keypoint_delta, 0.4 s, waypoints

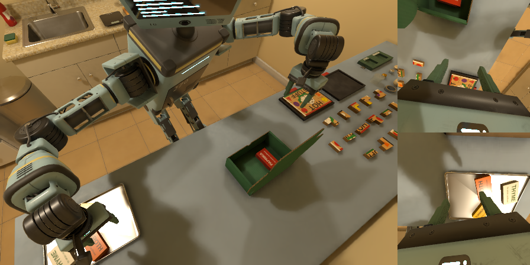R -293 597 66, 1 100 0, -71 1 -70, 70. L 371 513 516, 0 100 0, -56 -1 83, 70. Base. Camera 1584, -1 82 57, 100 2 0

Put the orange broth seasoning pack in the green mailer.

R433524472495500502501500498 L499501500 B500500500
